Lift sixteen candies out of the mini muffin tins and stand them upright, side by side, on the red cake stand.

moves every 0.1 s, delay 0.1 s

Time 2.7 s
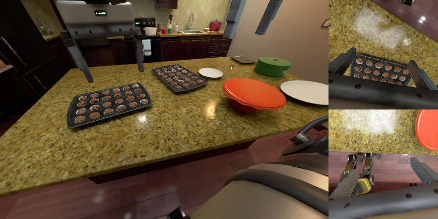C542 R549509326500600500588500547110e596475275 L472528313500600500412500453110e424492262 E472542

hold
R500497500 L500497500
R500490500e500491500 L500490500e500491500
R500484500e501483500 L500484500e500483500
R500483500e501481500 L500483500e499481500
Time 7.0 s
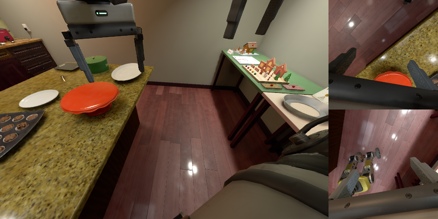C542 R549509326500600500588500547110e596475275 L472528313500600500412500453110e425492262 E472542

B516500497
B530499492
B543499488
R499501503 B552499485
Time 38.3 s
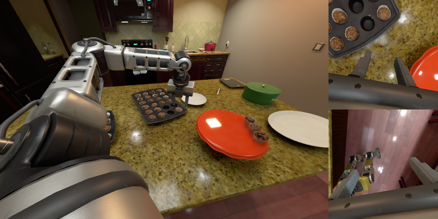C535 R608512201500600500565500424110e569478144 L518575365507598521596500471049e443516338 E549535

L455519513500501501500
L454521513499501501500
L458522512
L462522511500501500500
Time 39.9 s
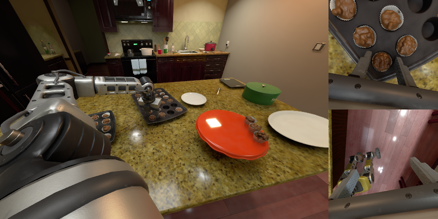C535 R608512201500600500565500424110e569478144 L484601374507598520595500468049e419534327 E549535

L500501500
L500501500500500500497
hold
L500501500500500500497
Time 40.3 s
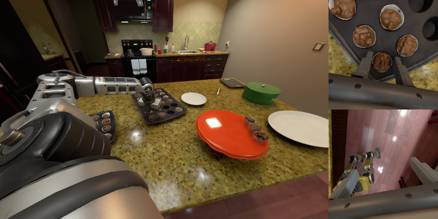C535 R608512201500600500565500424110e569478144 L484602374507598520595500468043e419534327 E549535

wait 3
L500494500
L500485500
L502474499
L506467496
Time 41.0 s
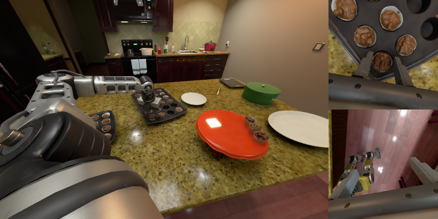C535 R608512201500600500565500424110e569478144 L484597374507598520595500468042e418534326 E549535

L517465488
L528468480500499501500
L535472475
L537475474500499500500
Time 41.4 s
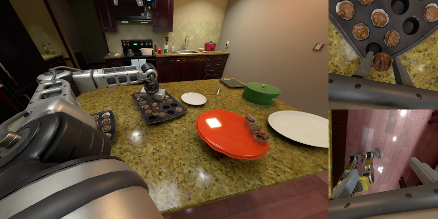C535 R608512201500600500565500424110e569478144 L491584369506598520595500468042e421532329 E549535

L538478473
L538480472499498500500e531479515
L539481472e534477514
L539482472500499500500e536478512
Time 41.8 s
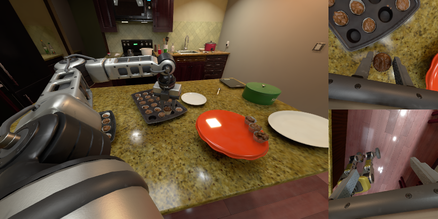C535 R608512201500600500565500424110e569478144 L507574357506598520596501470042e433524335 E549535

L540484472500499499500e538477509
L540485472500498499500
L541487471
L541489471499499500500
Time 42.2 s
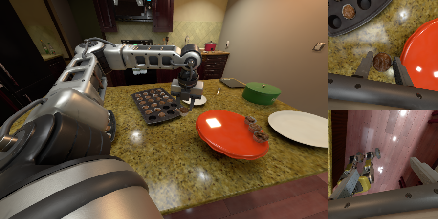C535 R608512201500600500565500424110e569478144 L525567345506598521596500473042e450514340 E549535

L541491471499498500500
L541494471
L542496470500499499500e547486491
L542498470500499499500
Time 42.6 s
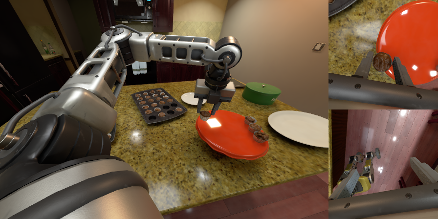C535 R608512201500600500565500424110e569478144 L543563332504598520597501475042e471507339 E549535

L542501471
L541506471500499500500
L539515472
L535522475
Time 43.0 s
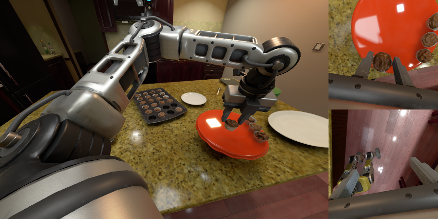C535 R608512201500600500565500424110e569478144 L562563319504598520597501477042e492504333 E549535

L525526483
L514526490
L505520496
L501512499
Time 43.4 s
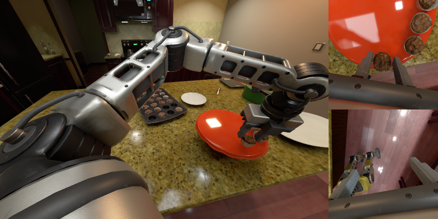C535 R608512201500600500565500424110e569478144 L573574311504598520597501477042e506509328 E549535

L500505500
hold
hold
L500501500500500500508
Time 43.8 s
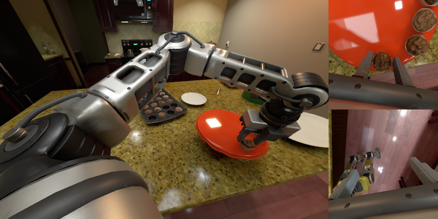C535 R608512201500600500565500424110e569478144 L574577310504598520597500477042e506510328 E549535

hold
hold
hold
L499495501
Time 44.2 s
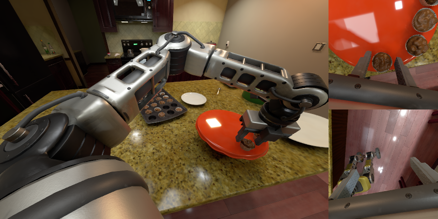C535 R608512201500600500565500424110e569478144 L574577310504598521597501477050e506510328 E549535

L497486503
L490479510
L480477519e475487510
L470481528499500500500e463491516
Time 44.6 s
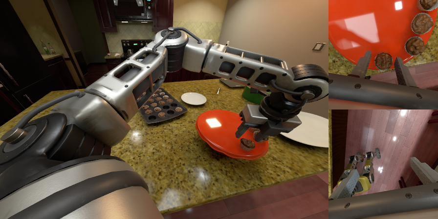C535 R608512201500600500565500424110e569478144 L571572312505598521597500477050e503508329 E549535

L463488534498500500500e456498519
L460494537497500501500e453503518
L459498537497500501500e453506515
L459502537497500501500e453509512
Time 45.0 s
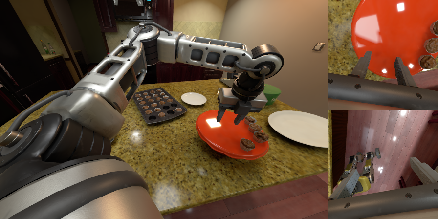C535 R608512201500600500565500424110e569478144 L556566326504598518597500477050e485507337 E549535

L459505537497500502500e454512509
L459507536496500502500e457515506
L459509536496500501500e459515503
L460513536496500501500e462514500
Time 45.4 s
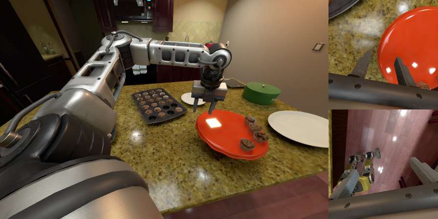C535 R608512201500600500565500424110e569478144 L536568344503599511597500477050e460514341 E549535

L461515535496500502500
L461518534496500502500
L462521534497500501500
L463523534497500501500
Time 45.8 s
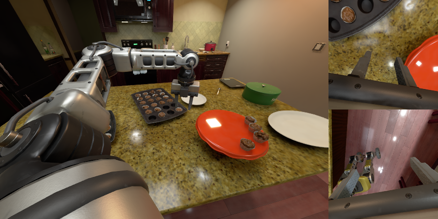C535 R608512201500600500565500424110e569478144 L520574358501600506597500476050e449519341 E549535

L463525533497500501500
L465526531497500501500
L469526528
L477524522
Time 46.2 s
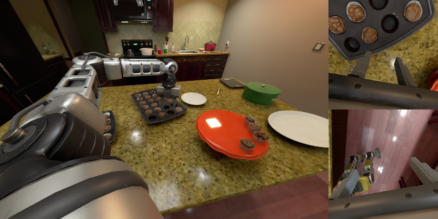C535 R608512201500600500565500424110e569478144 L504585372500600500597500476050e440525339 E549535

L485521514
L492514508500500500500
L497506503
hold
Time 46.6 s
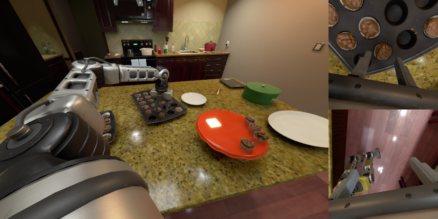C535 R608512201500600500565500424110e569478144 L497594379500600500597500476050e438528338 E549535

hold
hold
L501513500e503499501
L501524500
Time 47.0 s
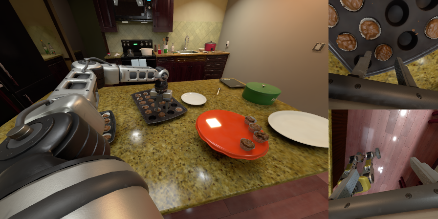C535 R608512201500600500565500424110e569478144 L497595379500600500597500476050e438528338 E549535

L500519500
L500509500500500500497
hold
L500501500500499500497
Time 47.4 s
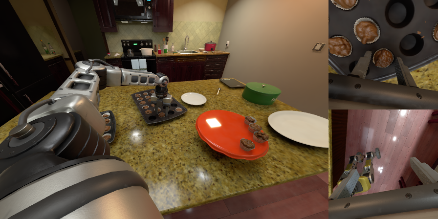C535 R608512201500600500565500424110e569478144 L497602379500600500597500476047e440529339 E549535

hold
L500501500500500500497
hold
L500501500500500500497
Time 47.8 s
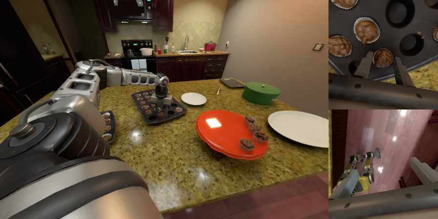C535 R608512201500600500565500424110e569478144 L497602380500600500597500477043e440529339 E549535

hold
hold
L500494500
L500485500
L502474499
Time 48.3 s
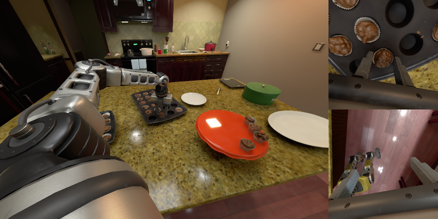C535 R608512201500600500565500424110e569478143 L497600379500600500597500477042e440528339 E549535

L505466496
L516463488
L526465480
L533468475e516486504
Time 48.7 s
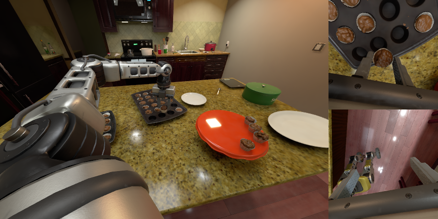C535 R608512201500600500565500424110e569478144 L502586376500600500597500477042e439526338 E549535

L535472474e521485505
L537475473e525485505
L537477472e526485504
L538479471
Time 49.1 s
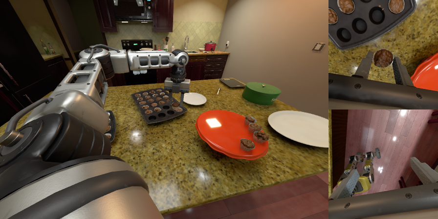C535 R608512201500600500565500424110e569478144 L517574364500600500597500477042e448520340 E549535

L539481471
L539484471
L540487470
L541490470
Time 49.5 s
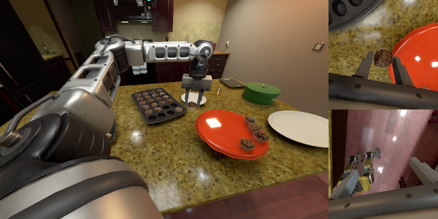C535 R608512201500600500565500424110e569478144 L534566351500600500597500477042e461514341 E549535

L541492469e539487494
L541495469
L541498469
L541502469
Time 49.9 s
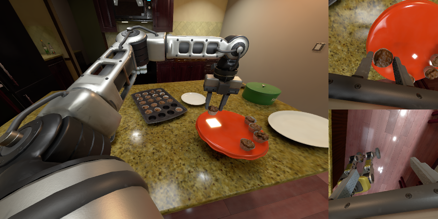C535 R608512201500600500565500424110e569478144 L553563337500600500597500477042e478509339 E549535

L541506470
L539514471
L535522473
L525526482
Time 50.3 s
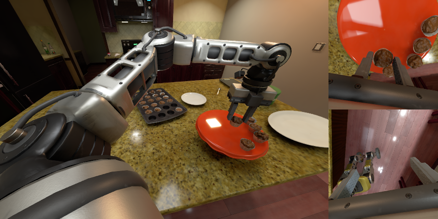C535 R608512201500600500565500424110e569478144 L570567324499600500597501477042e497509333 E549535

L514526490
L506520496
L501512499
L500505500
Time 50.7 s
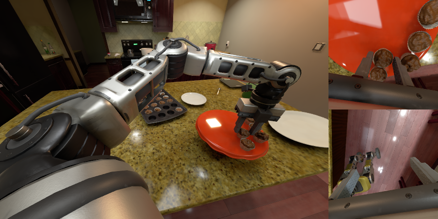C535 R608512201500600500565500424110e569478144 L576577320500600500597500477042e505514330 E549535

hold
L500501500
hold
L500501500500500500508
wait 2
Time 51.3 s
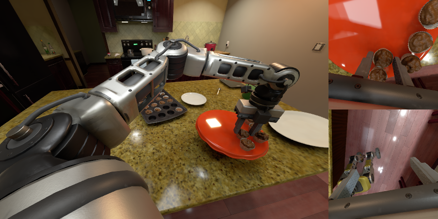C535 R608512201500600500565500424110e569478144 L576578320500600500597500477042e505515331 E549535

hold
L499498500
L498491502
L495483505
